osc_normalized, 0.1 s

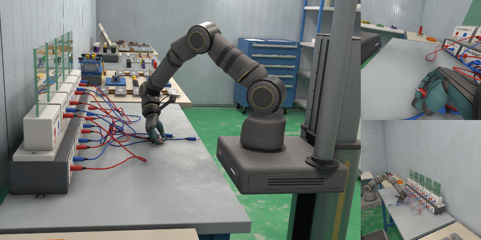R 348 -151 0, -46 29 -84, 54 84 0, 2, tips 15 28 89, 16 49 91, 6 37 55. Base. Camera 500 1141 439, -15 -95 -26, -99 15 5

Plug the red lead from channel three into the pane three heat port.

[0.000, 0.000, 0.000, 0.000, 0.000, 0.000, 1.00, -0.002, 0.006, 0.001, 0.000, -0.006, -0.003, 0.000, 0.000, -0.008, 0.000, 0.000, 0.000]
